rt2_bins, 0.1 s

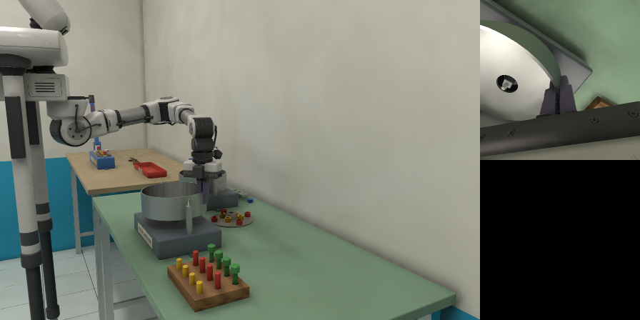R 620 -256 960, 0 -1 -100, 80 -60 1, 3. Base. Camera 312 -1386 1290, 35 92 -17, 94 -35 1

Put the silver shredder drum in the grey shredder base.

0 129 128 121 129 130 128 255 128 128 128
